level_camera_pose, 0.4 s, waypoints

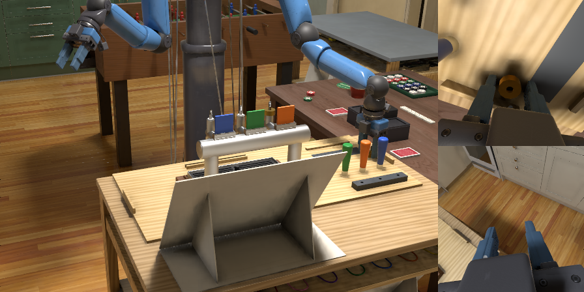R -442 496 1684, -33 64 -69, -90 0 43, 42. L 501 813 1773, 0 100 1, -61 -1 79, 44. Base. Camera 838, 0 41 91, 100 -1 0
R389624671467564431410500543042 L625703693500600501439499579044 B500500500

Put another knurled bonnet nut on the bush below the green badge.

L625704693500600500439499579004
